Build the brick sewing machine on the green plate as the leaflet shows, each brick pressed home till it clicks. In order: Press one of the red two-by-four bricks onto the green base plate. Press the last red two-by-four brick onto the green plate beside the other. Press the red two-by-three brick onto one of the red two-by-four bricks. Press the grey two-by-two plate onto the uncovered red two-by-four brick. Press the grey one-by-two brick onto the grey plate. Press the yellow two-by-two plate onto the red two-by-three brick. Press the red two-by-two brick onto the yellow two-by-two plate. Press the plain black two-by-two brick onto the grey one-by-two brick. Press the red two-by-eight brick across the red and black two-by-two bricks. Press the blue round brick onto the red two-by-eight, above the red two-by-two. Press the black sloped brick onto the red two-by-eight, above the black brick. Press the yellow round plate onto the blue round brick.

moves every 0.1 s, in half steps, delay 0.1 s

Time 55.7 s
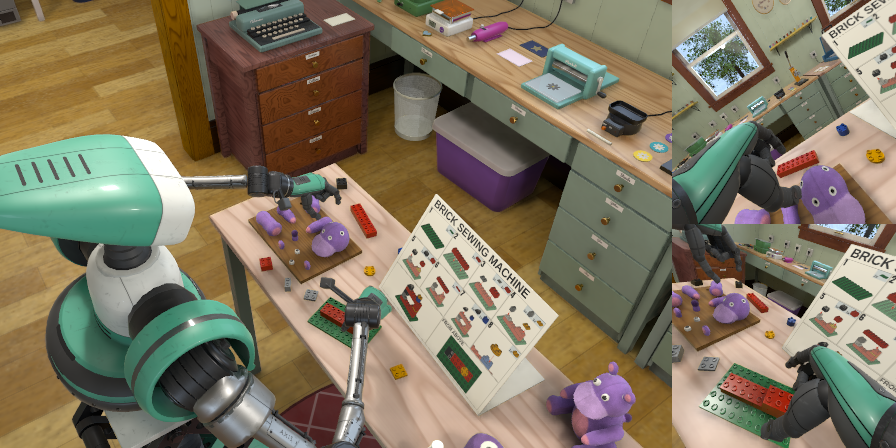C544 R507792487471593525559497581059t515498625i515600625m507544575r490540566l478539560e497754375 L490776563539592508419539455033t515486625i515420625m507456574r490460566l478461560e370740546

R448504561488478481500t501511484i500490488
R436502570487476479500t500505491i501489484
R430502575486476478500t500505493i500496493
R432504574489476479500i501497494
R437510568489476479500t500503499i500499500m500500499e493502570
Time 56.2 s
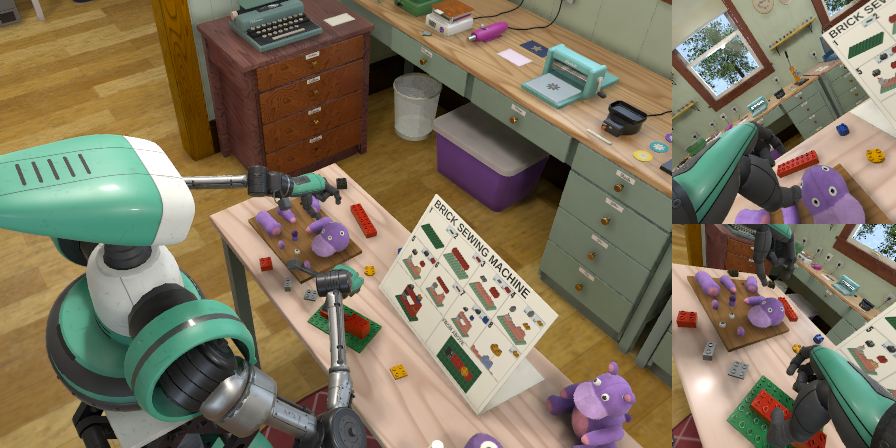C544 R492792503485598509540498591032t516515609i516579610m507544575r490540566l478539560e496757394 L490776563539592508419539455033t515486625i515420625m507456574r490460566l478461560e370740546

R448520557490478481500t500509499i501491498m500500497r500500498l501501498
R464532539492482486500t500502499i500499500m500499500r500500501l501500500
R480540524496488491500t501507497i501494497m500499499r500500499l500500499
R494530511t500495500i500503499m500500501r500500501l500500501
hold
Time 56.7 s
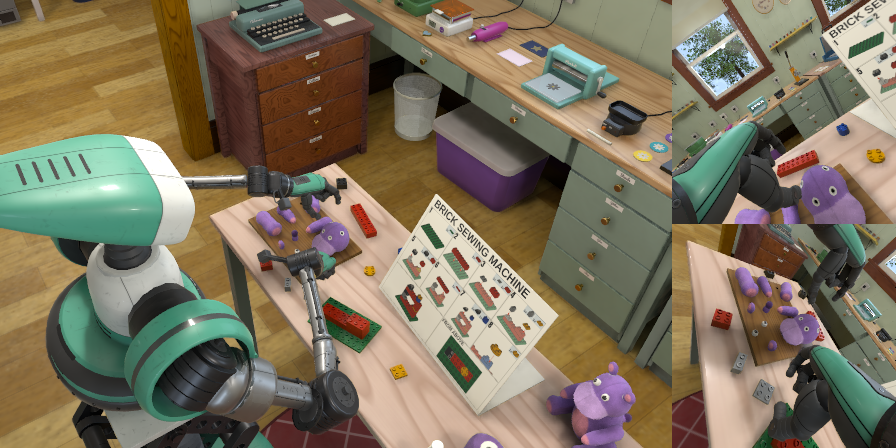C544 R480798515500600500524500597022t516522606i517574608m507543573r490540566l479539559e494758410 L489776563539592508419539455033t515486625i515420625m507456574r490460566l478461560e370740546

hold
Rt500498500
R502506504
R500520506
R502536510500502500500
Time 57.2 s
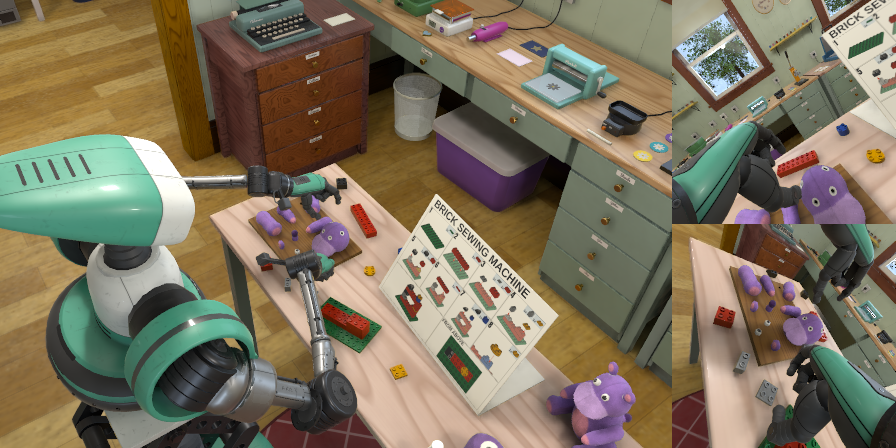C544 R479799515500600500523500597028t516517607i516576608m507544574r490540566l479539560e493758410 L490776563539592508419539455033t515486625i515420625m507456574r490460566l478461560e370740546

R502548510
R501554508
R502550506
R502540504
hold
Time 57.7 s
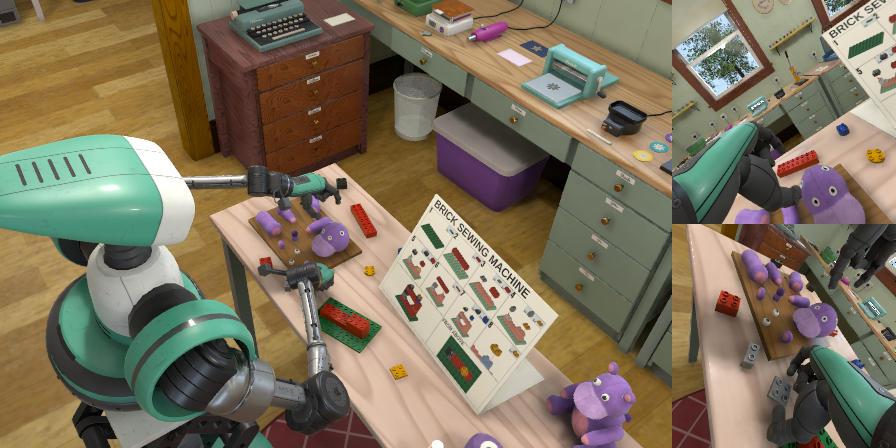C544 R479811517500600500524500597028t516517607i516576608m507544574r490540566l479539560e490760411 L489776563539592508419539455033t515486625i515420625m507456574r490460566l478461560e370740546

R502510504
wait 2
Rt500505500i500495500
R503506501
R503504501t501505500i501495500
Ri501495500
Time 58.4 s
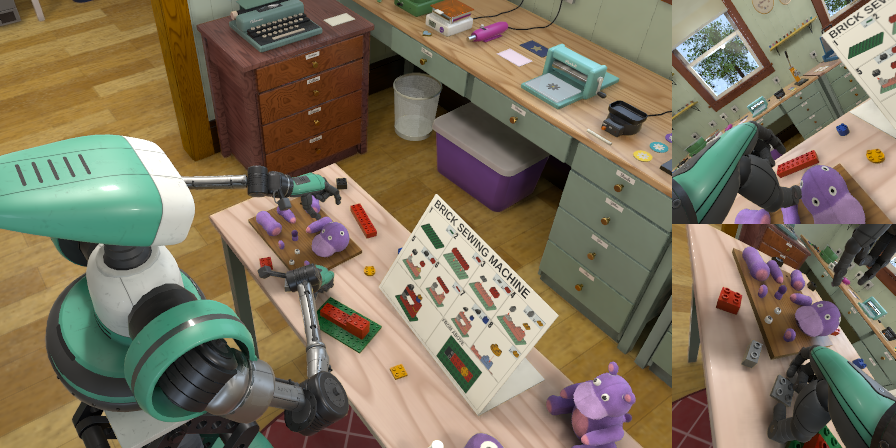C544 R479812517500600500524500597025t516519607i516574607m507544574r490540566l479539560e489761411 L489776563539592508419539455033t515486625i515420625m507456574r490460566l478461560e370740546

R503504503i501495501
Rt500501500i500495501
Rt500503500i500495500
Rt500500499i500499499
Rt500503499i500498498m500500499r500500499l500500499
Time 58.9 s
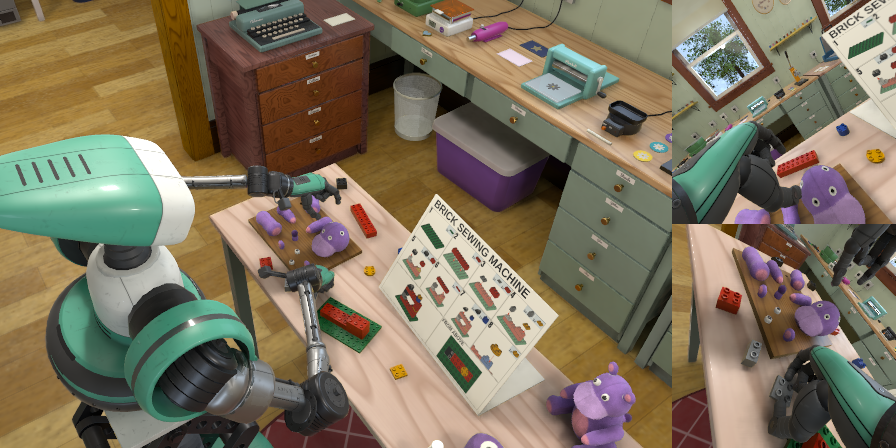C544 R479812516500600500524500597017t517523606i517566608m507544574r490540566l479539560e489761411 L489776563539592508419539455033t515486625i515420625m507456574r490460566l478461560e370740546

Rt500504499i501496498m500500497r500500497l501500497
Rt500504499
R502504504t500504498i501494498m500500497r500500497l501500497
Rm500500497r500500497
Rm500500497l500500498
Rm500500497r500500497l500500498
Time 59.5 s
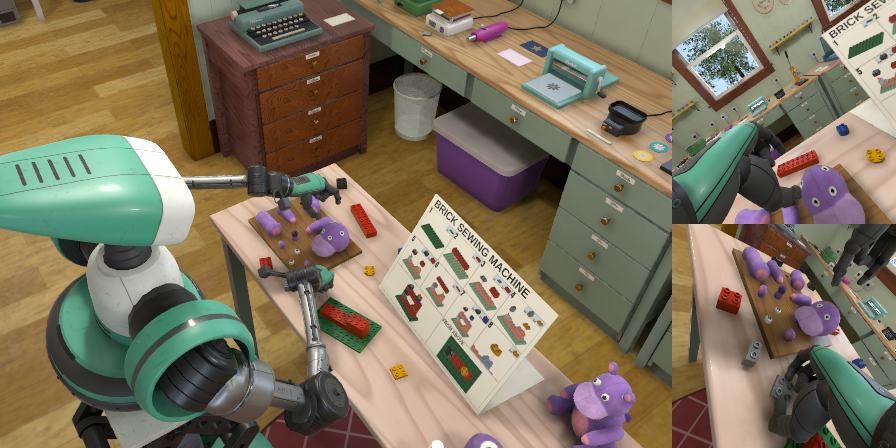C544 R479812516500600500524500597016t517525607i517567608m507544569r490540562l479539556e489761411 L489776563539592508419539455033t515486625i515420625m507456574r490460566l478461560e370740546

hold
Rm500500497r500501497l500501498
hold
Rm500500497r500501498l500501498
hold
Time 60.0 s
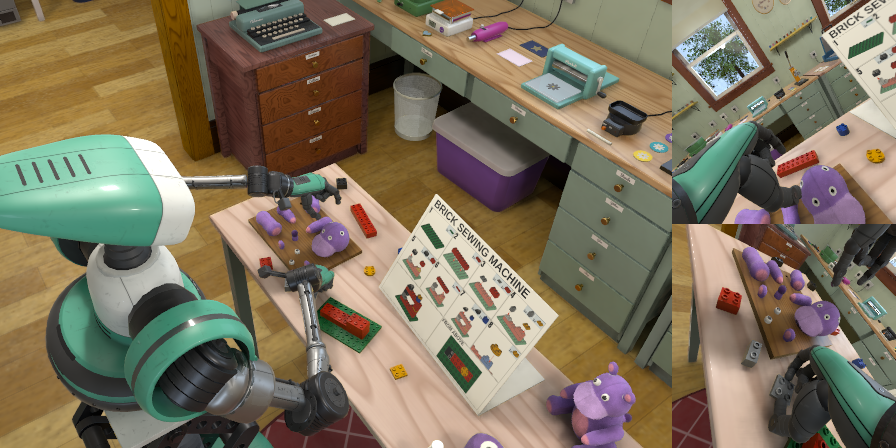C544 R479812517500600500524500597015t517525607i517567608m507544565r490541558l479540553e489761411 L490776563539592508419539455033t515486625i515420625m507456574r490460566l478461560e370740546

hold
R503492503m500501499r500501499l500501499
R504480500498502501500
R507466495500506500500
R512460488500510500500r499502499
R521464474500518500500
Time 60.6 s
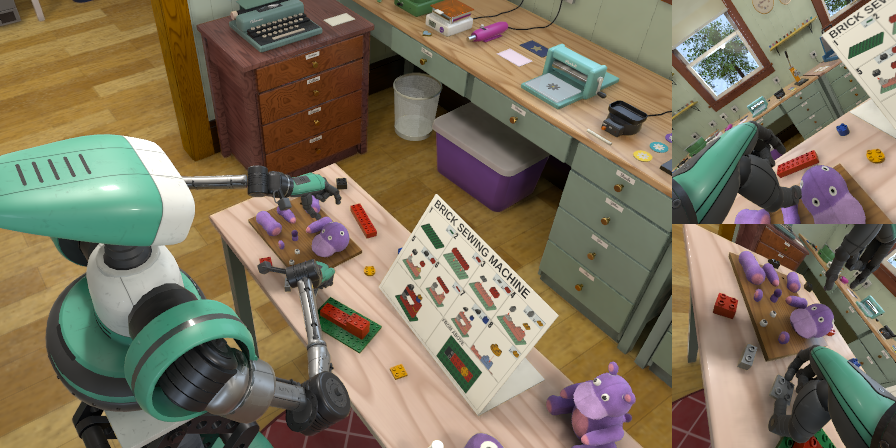C544 R480807516500600500526500597016t517525607i517567608m507545563r490542556l478542551e490760410 L490776563539592508419539455033t515486625i515420625m507456574r490460566l478461560e370740546

R529472462499526503500
R533482456499530503500
R533486456501530502500
R529492462500526500500
R525498468500522500500
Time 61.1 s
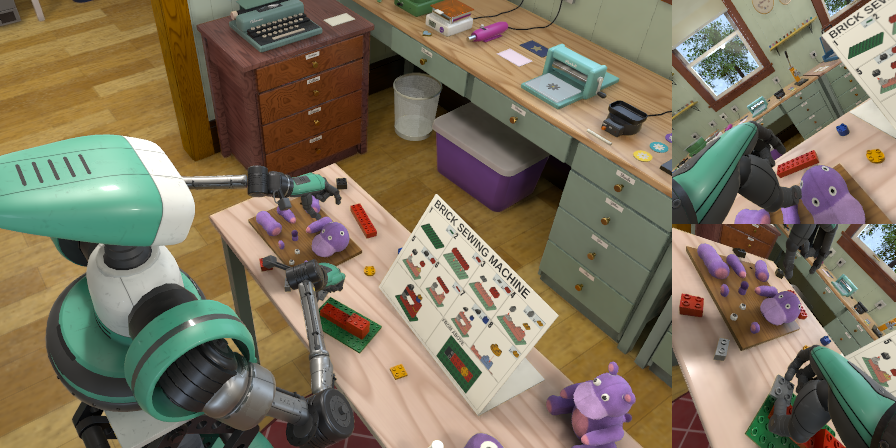C544 R487799505499600501548500588016t517525607i517567608m507545563r490543556l478542551e492761401 L490776563540592508419539455033t515486625i515420625m507456574r490460566l478461560e370740546

R520510476500516500500
R513518486500510500500e499502472
R508516494498506501500
hold
hold
